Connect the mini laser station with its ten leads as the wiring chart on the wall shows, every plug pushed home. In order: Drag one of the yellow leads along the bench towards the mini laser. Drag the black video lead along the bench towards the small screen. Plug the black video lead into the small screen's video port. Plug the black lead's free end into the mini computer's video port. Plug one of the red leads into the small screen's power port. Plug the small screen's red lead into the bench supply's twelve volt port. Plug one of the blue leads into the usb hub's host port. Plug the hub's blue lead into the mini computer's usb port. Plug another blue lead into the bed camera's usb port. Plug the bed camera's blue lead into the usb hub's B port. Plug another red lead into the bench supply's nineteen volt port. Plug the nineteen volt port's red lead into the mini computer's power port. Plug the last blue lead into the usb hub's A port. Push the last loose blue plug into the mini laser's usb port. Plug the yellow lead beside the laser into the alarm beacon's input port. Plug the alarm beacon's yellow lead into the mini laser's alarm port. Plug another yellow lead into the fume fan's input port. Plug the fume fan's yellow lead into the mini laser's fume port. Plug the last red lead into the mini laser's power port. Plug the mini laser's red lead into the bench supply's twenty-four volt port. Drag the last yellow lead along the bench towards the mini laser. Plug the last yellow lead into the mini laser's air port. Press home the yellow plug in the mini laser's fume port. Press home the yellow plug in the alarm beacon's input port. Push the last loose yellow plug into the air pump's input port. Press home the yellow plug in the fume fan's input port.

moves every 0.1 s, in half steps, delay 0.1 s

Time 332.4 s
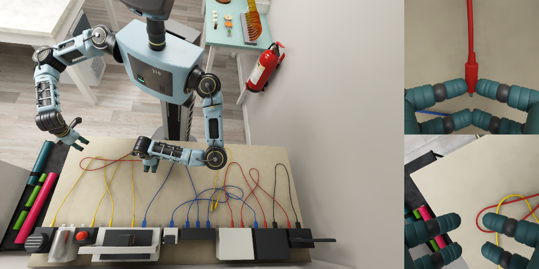C562 R374722342500600501591500459020t519482609i519518609m481518609r481482609e352662415 L466740326512599498519500598006t519510608i519489608m481494607r481506607e534673316

L509548487498528501500
L504532498500518500500
hold
hold
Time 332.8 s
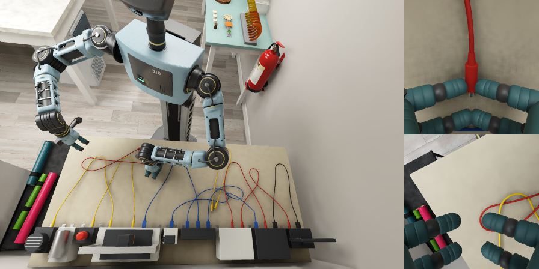C562 R374722342500600501591500459020t519482609i519518609m481518609r481482609e352662415 L468749322512599495537500593006t519510608i519489608m481494607r481506607e535673317

hold
L489480505502500508500t500497498i500506496m500504497r500496497
L472464511504500513500t500499500i500502499m500501499r500499499
L446472522506500517500t500501500i500499500m500499500r500501500
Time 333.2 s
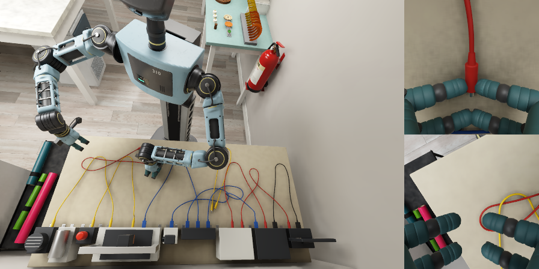C562 R374722342500600501591500459020t519482609i519518609m481518609r481482609e352662415 L467747322510599496538500593006t519510608i519489608m481494607r481506607e535673317

L430494530507500519500t500503500i500497500m500497500r500503500
L439522525507500514500t500505500i500495500m500495500r500505500e462518503
L463536516t500508500i500492500m500490501r500510501
L487530509t500505500i500495500m500491501r500509501
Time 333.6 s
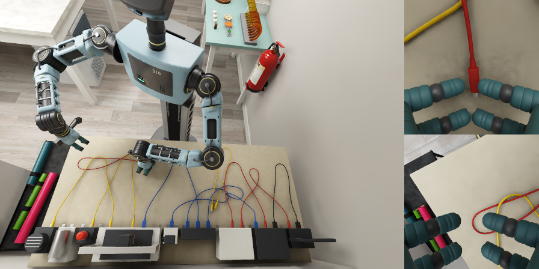C562 R374722342500600501591500459020t519482609i519518609m481518609r481482609e352662415 L456747326501600500538500593014t519515609i519485609m481491607r481509607e531675317

L497516504i500498500m500493501r500507501
Lm500496501r500504501
Lt500500501
Li500500501m500498501r500502501
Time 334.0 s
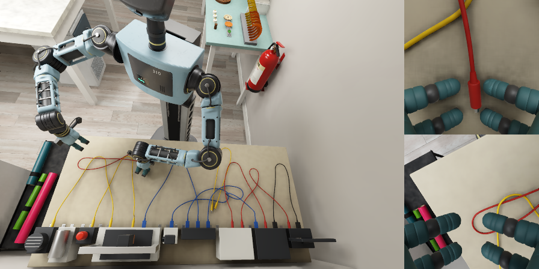C562 R374722342500600501591500459020t519482609i519518609m481518609r481482609e352662415 L455750326500600500538500593021t518518608i519482608m481483608r481517608e529676317

Lm500498501
L504498503m500498501r500502501
L500494504t500501501m500498501r500502501
L486494511
L469494518
L460496519m500501500r500499500
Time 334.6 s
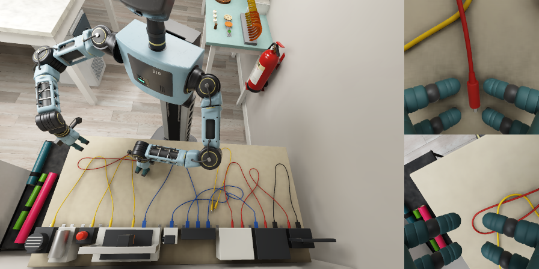C562 R374722342500600501591500459020t519482609i519518609m481518609r481482609e352663415 L453749327499600500538500592021t519519610i519481609m481481609r481519609e526677317

L462498518m500501500r500499500
L475504512
L490510507
L499510503
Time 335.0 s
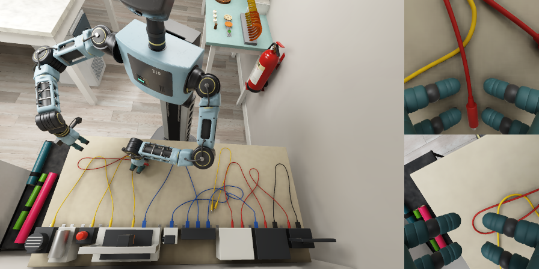C562 R374722342500600501591500459020t519482609i519518609m481518609r481482609e352663415 L447749330500600500538500593022t519519610i519481609m481482609r481518609e521678318

hold
hold
hold
Lt500495500i500505500m500505500r500495500
hold
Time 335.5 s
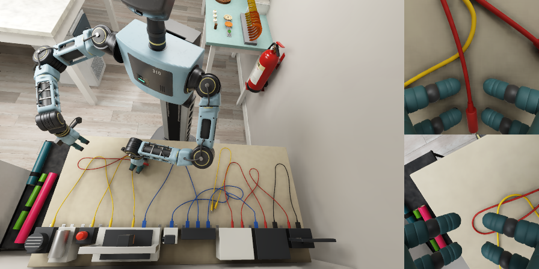C562 R374722342500600501591500459020t519482609i519518609m481518609r481482609e352663415 L447749330500600500538500593021t519519609i519482609m481482609r481518609e521678318

Lt500495500
Lt500495501i500504501m500504501r500496501
Lt500496501i500504501m500504501r500496501
L504506500t500496501i500504501m500504501r500500501
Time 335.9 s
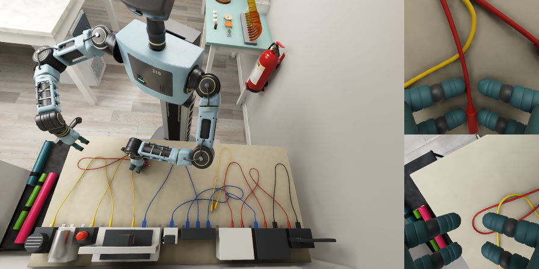C562 R374722342500600501591500459020t519482609i519518609m481518609r481482609e352663415 L447750330500600500538500593010t518513608i519487608m481487608r481513608e521679318

Lt500495500i500505500m500499500
Lt500495500i500505500
Lt500495500i500505500r500501500
L504506500t501500500i500501500m500501500r500499500
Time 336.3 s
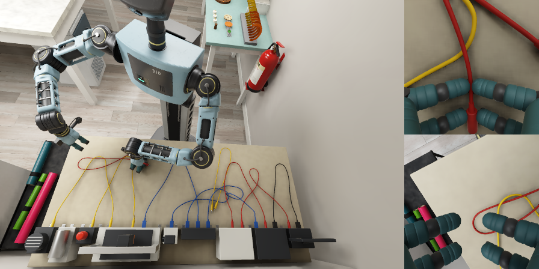C562 R374722342500600501591500459020t519482609i519518609m481518609r481482609e352663415 L447750330500600500538500592000t518507609i519491609m481488608r481513608e521678318

Lt500497497i500505496m500506497r500495497
Lt500495495i500509493m500510494r500490494
Lt500493495i500512491m500512492r500488492
Lr500489493
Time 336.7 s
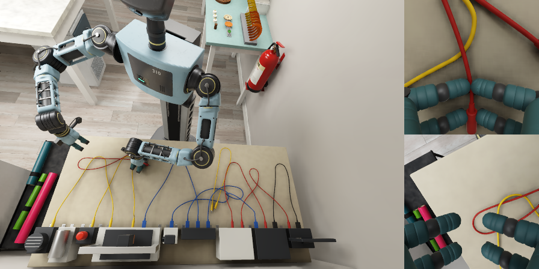C562 R374722342500600501591500459020t519482609i519518609m481518609r481482609e352663415 L447750330499600500538500593000t519507608i519491608m481489608r481512608e521679318

hold
hold
hold
Li500510493
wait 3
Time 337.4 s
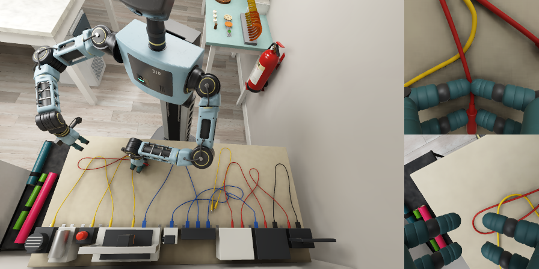C562 R374722342500600501591500459020t519482609i519518609m481518609r481482609e352663415 L447750330500600500538500593000t519506608i519492608m481490607r481511607e521679319

hold
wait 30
L503466501
L503432501500502500500
L502400499498518501500
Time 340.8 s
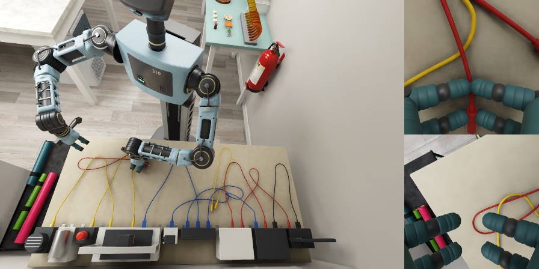C562 R374722342500600501591500459020t519482609i519518609m481518609r481482609e352663415 L447747330499600500538500592000t519506608i519493607m481490607r481511608e521678318

L506390495499536498500i500510493
L519396466499554498500
L537414431499562498500
L552450397499566498500
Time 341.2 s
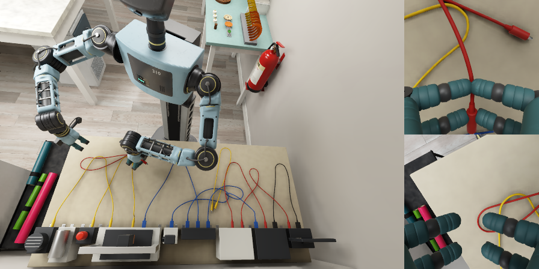C562 R374722342500600501591500459020t519482609i519518609m481518609r481482609e352663415 L448729327499600499558501582000t519506608i519493607m481490607r481511608e523671314

L561482379499568498500
L566504370499568498500e554458492
L567512367499568498500
L566514366499568498500
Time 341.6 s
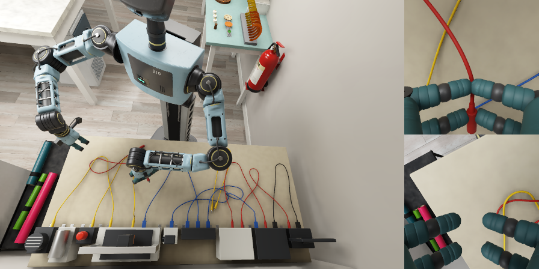C562 R374722342500600501591500459020t519482609i519518609m481518609r481482609e352663415 L459726306500600499586501552000t519506608i519494607m481490607r481511608e534663311

L565516368497568499500
L559522375497564499500
L553530385496558500500
L540542400497542499500
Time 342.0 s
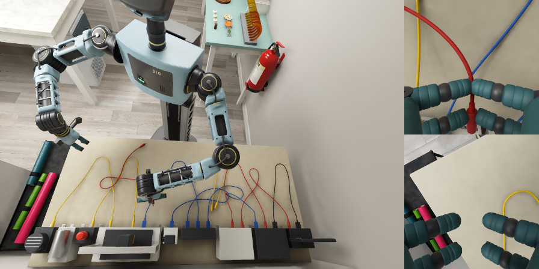C562 R374722342500600501591500459020t519482609i519518609m481518609r481482609e352662415 L470730280500600499599500510000t519506608i519494607m481490607r481511608e539659311

L527554418497524499500
L514556442497510499500
L506548462
L501530479
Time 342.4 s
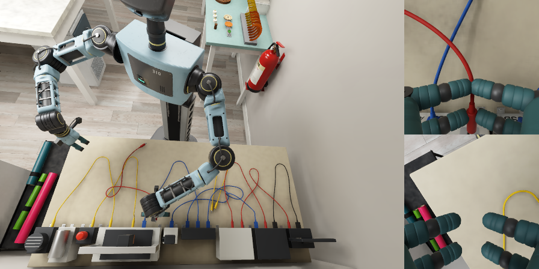C562 R374722342500600501591500459020t519482609i519518609m481518609r481482609e352662415 L474739268500600499600500499000t519506608i519494607m481490607r481511608e534662311

hold
hold
hold
hold
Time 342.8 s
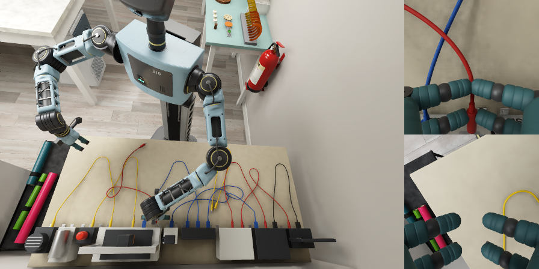C562 R374722342500600501591500459020t519482609i519518609m481518609r481482609e352662415 L474741267500600498600500500000t519506608i519494607m481490607r481511608e533663311

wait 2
L499500498
L498500496
L497498495
L499498494
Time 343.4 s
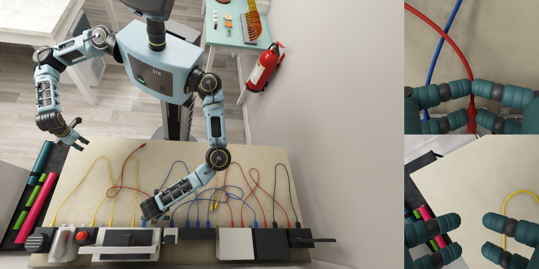C562 R374722342500600501591500459020t519482609i519518609m481518609r481482609e352662415 L474741266500600498600500500000t519506608i519494607m481490607r481511608e533663311

L498498492
L500498491
L500498491
L502498490
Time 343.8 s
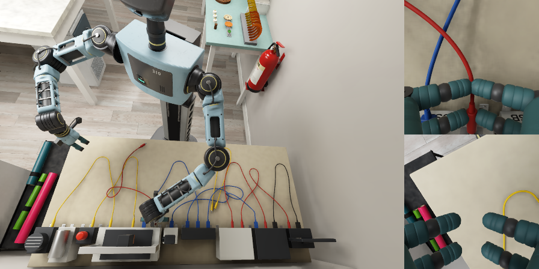C562 R374722342500600501591500459020t519482609i519518609m481518609r481482609e352662415 L473741264500600498600500500000t519506608i519494607m481490607r481511608e531663311

L501500488
L501500488
hold
hold
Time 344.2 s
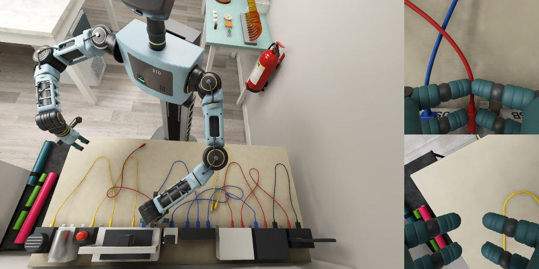C562 R374722343500600501591500459020t519482609i519518609m481518609r481482609e352663415 L473741263500600498600500500000t519506608i519494607m481490607r481511608e530663311

hold
L502500499
L504500503503500501500t500497497i500505496m500507496r500493495
Lt500504500i500497500m500500499r500499499
L502500504t500509501i500492501m500496501r500503500
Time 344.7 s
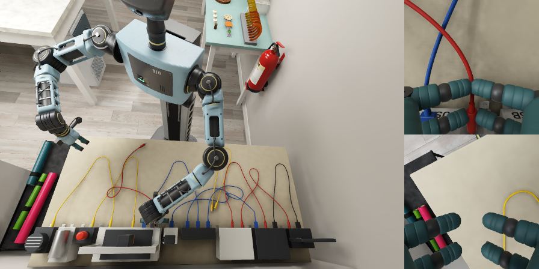C562 R374722342500600501591500459020t519482609i519518609m481518609r481482609e352663415 L473741263500600498600500500000t519506608i519494607m481490608r481511608e530663311

L504504513503500501500t500509502i500491502m500495502r500504501
L504508522504500500500t500507501i500492501m500495501
L504508522t500503501i500497501m500497501
Lm500499500
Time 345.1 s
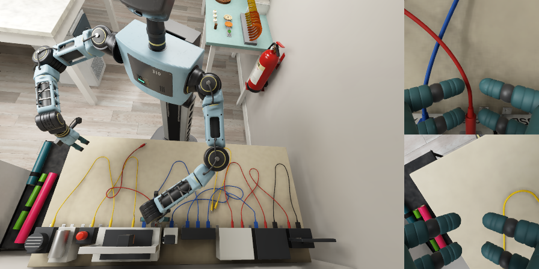C562 R374722342500600501591500459020t519482609i519518609m481518609r481482609e352662415 L474743265500600500600500500015t519515609i519485609m481485609r481515609e531663311

Lt500499500
hold
L501498502
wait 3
L501498502
hold
hold
Lt500495500i500505500m500505500r500495500
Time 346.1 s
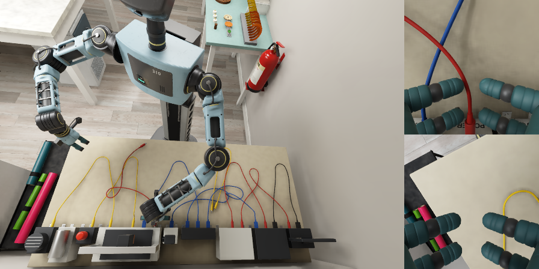C562 R374722342500600501591500459020t519482609i519518609m481518609r481482609e352662415 L474743266500600501600500500014t519515609i519485609m481484609r481515609e531664311

hold
Lt500495500i500505500m500505500r500495500
Lt500495500i500505500m500505500r500495500
Lt500495500i500505500m500505500r500495500
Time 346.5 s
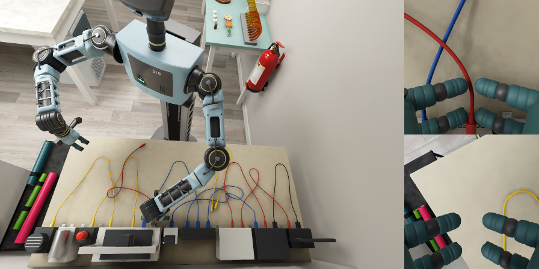C562 R374722342500600501591500459020t519482609i519518609m481518609r481482609e352662415 L474743266500600501600500500005t519510609i519489609m481489609r481511609e531664311

L501498502t500495500i500505500m500500499r500500499
L501496502t500494499i500506499m500499499r500501499
L501492502t500494499i500506499
L500492500t500496496i500506495m500507496r500493496
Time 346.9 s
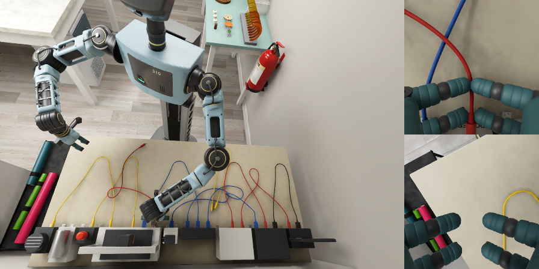C562 R374722342500600501591500459020t519482609i519518609m481518609r481482609e352662415 L474742266500600501600500500000t518506611i519492611m481489609r481511609e531664311

L500494496t500493493i500512490m500512493r500488493
L500496491t500494494i500509492m500510495r500490495
L500498487i500509493m500509495r500491495
L502498481t500493494i500510492m500510493r500490493
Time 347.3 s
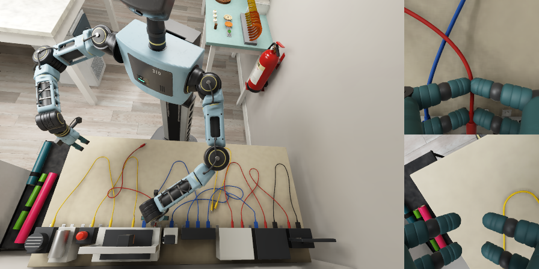C562 R374722343500600501591500459020t519482609i519518609m481518609r481482609e352662415 L473742266500600501600500500000t519505610i519493610m481491609r481509609e531664311

L502500477i500512491m500512492r500488492
L503500474t500491493i500513489m500513490r500487490
Lt500491492i500514488m500514488r500485488
Li500514488
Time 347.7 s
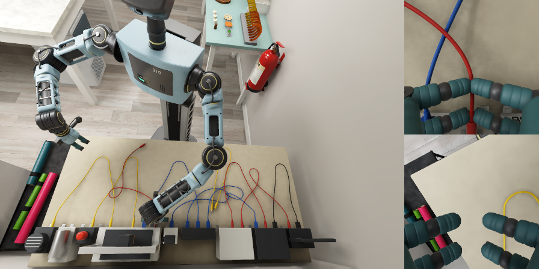C562 R374722343500600500591500459020t519482609i519518609m481518609r481482609e352663415 L473742265500600500600500500000t519505609i519493609m481492609r481509609e529664311

hold
hold
L502498495m500514489
L504498503t500496495i500509492m500509492r500490492e505492497
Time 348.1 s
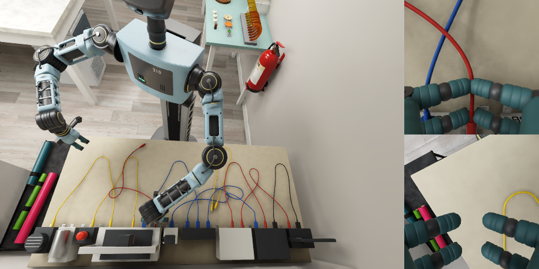C562 R374722343500600500591500459020t519482609i519518609m481518609r481482609e352663415 L473742265500600500600500500000t519505609i519493609m481492609r481509609e529664311

L502500504t500505498i500498497m500499497r500500497
L502494504t500512500i500490500m500491500r500509500
L503466505t500513501i500487501m500490500r500510500
L502434513t500511501i500488501m500490501r500510500
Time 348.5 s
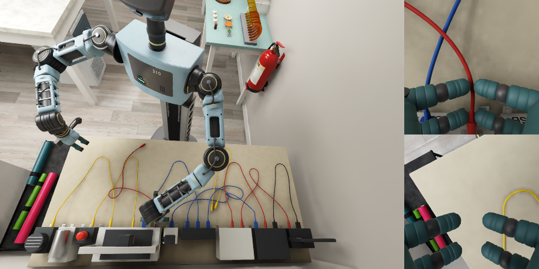C562 R374722342500600501591500459020t519482609i519518609m481518609r481482609e352662415 L473740265500600500600500500012t519515609i519486608m481486608r481515609e531662310

L497422530502490499500t500504501i500494501m500495501r500505501
L489428550502476499500i500499500r500501500
L480448572502454499500t500499500
L471468590502436499500m500501500
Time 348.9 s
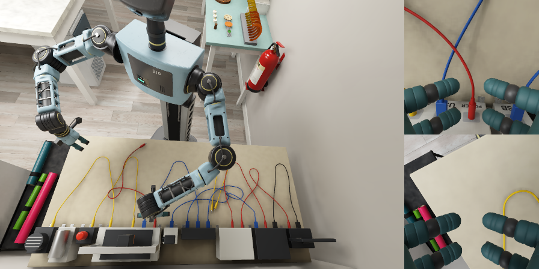C562 R374722342500600501591500459020t519482609i519518609m481518609r481482609e352662415 L472729270500600500600500508022t519519609i519481609m481481609r481519609e535659310

L466484603502424499500e510500502
L462494610502418499500
L463498611503416501500
L463500611503416501500
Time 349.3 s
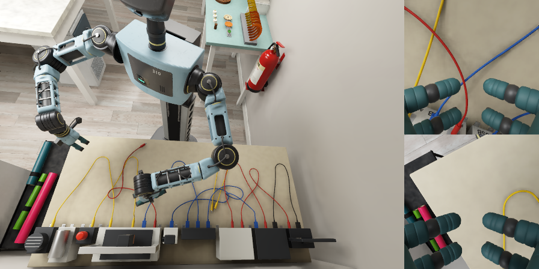C562 R374722342500600501591500459020t519482609i519518609m481518609r481482609e352663415 L466726287500600500586500551021t519519609i519482609m481482609r481519609e538658311

L461500612503418501500
L461500612502418499500
L463500611502418499500
L462500610500418500500
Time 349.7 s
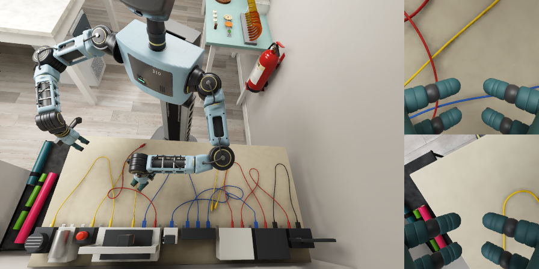C562 R374722342500600501591500459020t519482609i519518609m481518609r481482609e352663415 L459726307500600500551500586021t519519609i519482609m481482609r481519609e536663312

L462502610500418500500
L462500610500418500500e452534510
L462500610502416499500
L462500610502416499500
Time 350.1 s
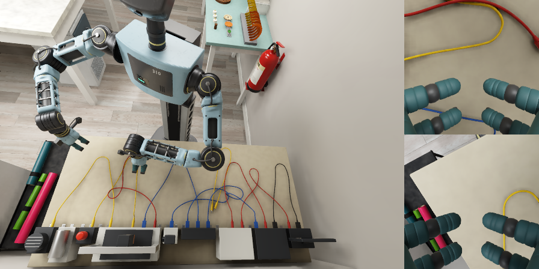C562 R374722342500600501591500459020t519482609i519518609m481518609r481482609e352662415 L451726328500600500496500600021t519519609i519482609m481482609r481519609e526670314

L464500609501418502500
L465500606501420502500
L469500595500428500500
L474500579500440500500
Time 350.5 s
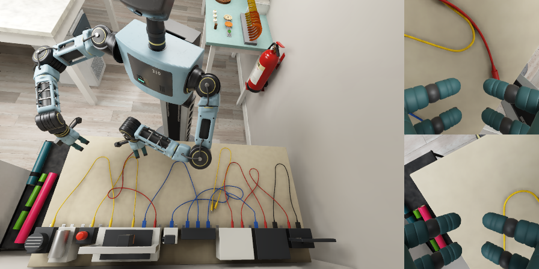C562 R374722342500600501591500459020t519482609i519518609m481518609r481482609e352662415 L445727344500600500455500589021t519519609i519482609m481482609r481519609e518677317

L484498550500462500500e467518518
hold
hold
L503500501
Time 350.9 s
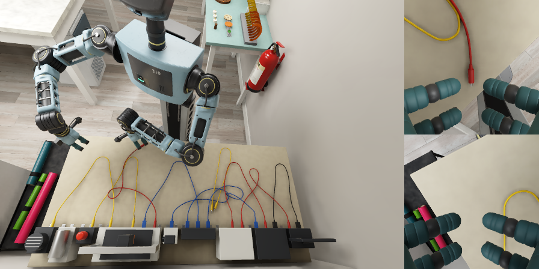C562 R374722342500600501591500459020t519482609i519518609m481518609r481482609e352663415 L442727353500600500436500577021t519519609i519482609m481482609r481519609e511681322

hold
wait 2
L503500501
L504502500
hold
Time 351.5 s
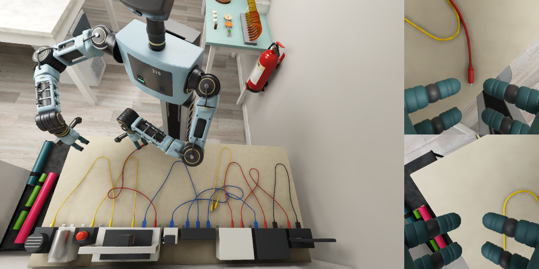C562 R374722342500600501591500459020t519482609i519518609m481518609r481482609e352663415 L442727353500600501437500577021t519519609i519482609m481482609r481519609e511681322

hold
hold
L498528496500498500500
L494558492500496500500
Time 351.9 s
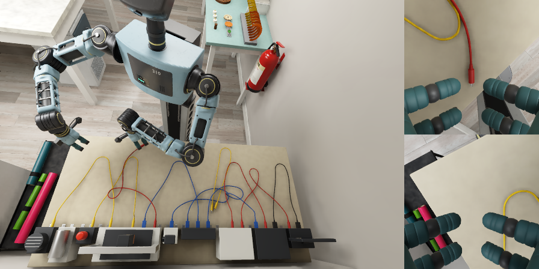C562 R374722342500600501591500459020t519482609i519518609m481518609r481482609e352663415 L442727353500600501437500577021t519519609i519482609m481482609r481519609e511681322

L492588488498494501500
L493600490498494501500
L496594493
L499574498e502514513
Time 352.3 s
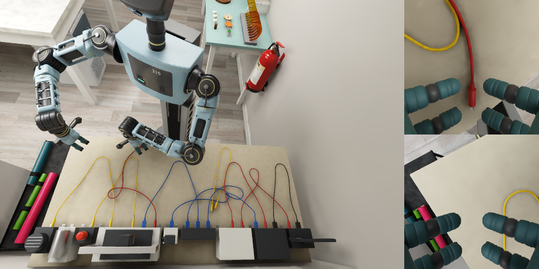C562 R374722342500600501591500459020t519482609i519518609m481518609r481482609e352663415 L440744350501600500434501575021t519519609i519482609m481482609r481519609e512686325

L501544502
hold
hold
L503504501m500499500
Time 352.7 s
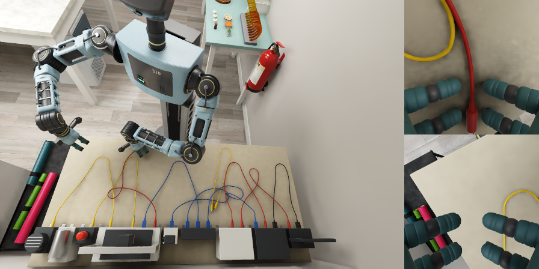C562 R374722342500600501591500459020t519482609i519518609m481518609r481482609e352663415 L440749350500600500434500575021t519518609i519482609m481482609r481518609e512687326

hold
hold
Li500499501m500499501
L503504501t500501501r500501501
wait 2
L503506501t500496501i500504501m500504501r500496501
hold
Lt500495501i500504501m500504501r500496501
Lt500495500i500505500m500504500r500496500
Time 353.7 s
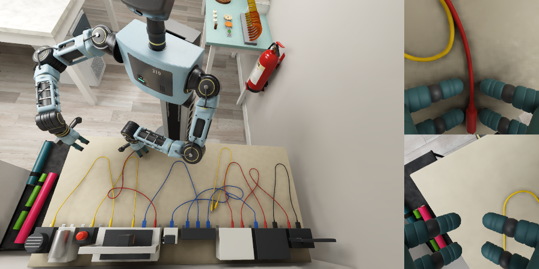C562 R374722342500600501591500459020t519482609i519518609m481518609r481482609e352663415 L440750351500600500434500575014t519515609i519485609m481485609r481515609e512687326

Lt500495500i500505500m500504500r500496500
Lt500495501m500504501r500496501
Lt500496501i500504501m500499501r500501501
Lt500496501i500504501
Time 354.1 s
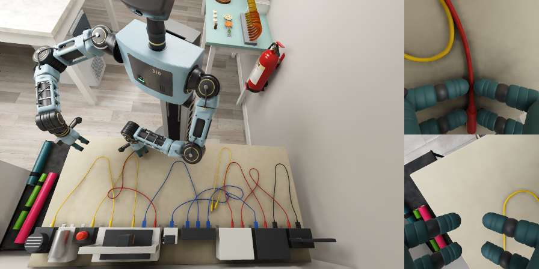C562 R374722342500600501591500459020t519482609i519518609m481518609r481482609e352663415 L440750351500600500434500575003t519509609i519490608m481488608r481512608e512687326

Lt500495501i500504501
Lt500495500i500505500
Lt500500499i500501500m500501500r500499500
Lt500497497i500506496m500506497r500494497
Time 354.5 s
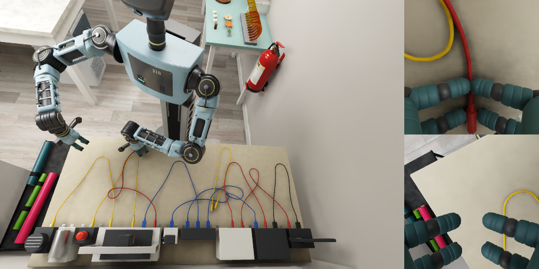C562 R374722342500600501591500459020t519482609i519518609m481518609r481482609e352663415 L440749351500600500434500575000t519506609i519491609m481487609r481513609e512687326

Lt500495495i500510493m500510494r500490494
Lt500492494i500512491m500512492r500488492
Li500511492
Lt500493495m500510493
hold
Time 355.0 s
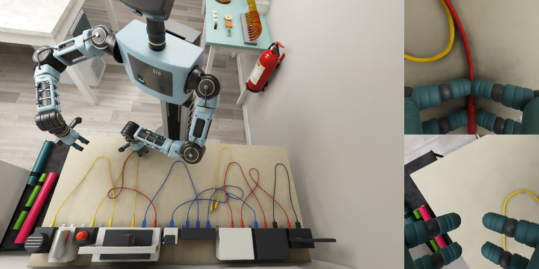C562 R374722342500600501591500459020t519482609i519518609m481518609r481482609e352663415 L440750350500600500434500575000t519505608i519493607m481489607r481511607e512687326

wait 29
L503466501
L503428501500504500500
L504392498500520500500
R507498501 L509380496500538500500e493454463
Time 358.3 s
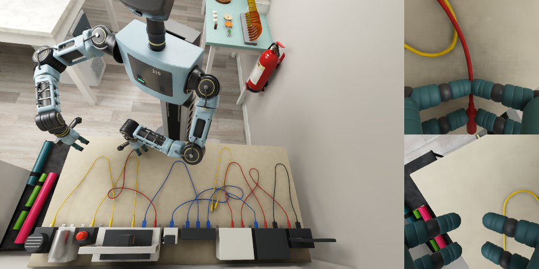C562 R374722342500600501591500459020t519482609i519518609m481518609r481482609e352663415 L440743350500600500435500576000t519505608i519493608m481489607r481511607e512686325

R530498494500498500500 L530382474500552500500
R561498484500496500500 L553392450499560498500
R596500473500494500500 L579416424501564497500
R622498467500494500500 L597438406501564497500
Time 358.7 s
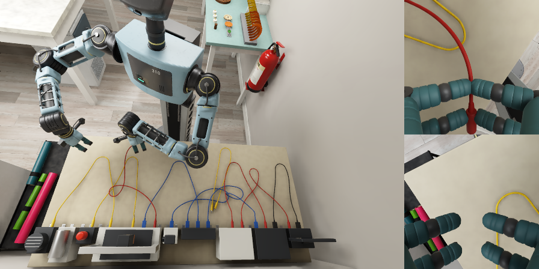C562 R380722341500600501592500460020t519482609i519518609m481518609r481482609e353664413 L445723345499600499461500592000t519505608i519494608m481489607r481510607e515677318

R635498463498492501500 L605454400501564497500
R637498462498492501500 L609462400501564497500
R635500463498492501500 L611464404499566498500
R635500463500492500500 L615466408499566498500
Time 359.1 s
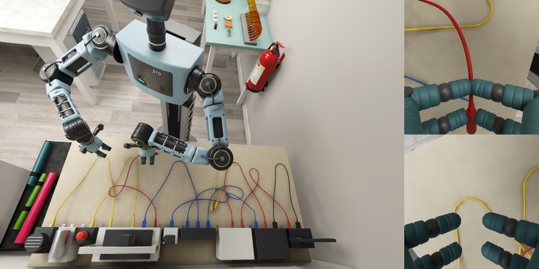C562 R403722334500600501593501464020t519482609i519518609m481518609r481482609e360669400 L463715328499600500499500600000t519505608i519494607m481489607r481510607e535667313

R636498465499492498500 L623468420499564498500
R636498465499492498500 L631472431499564498500
R634498465497492499500 L636486440499564498500
R628500466497492499500 L636502442499564498500
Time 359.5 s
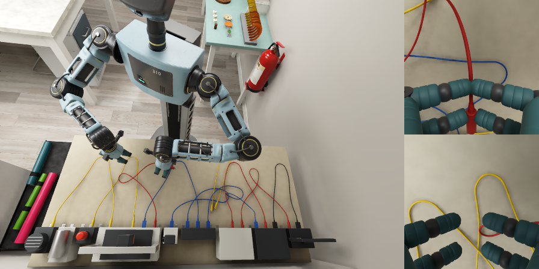C562 R430722326500600501595501469020t519482609i519518609m481518609r481482609e377674381 L488710312499600500542501591000t519505608i519494607m481489607r481510607e564653322

R610498471497492499500 L633518440498564496500
R589498477e567492454 L629528435498564496500
R553500485 L623536429499564498500
L620540426499564498500
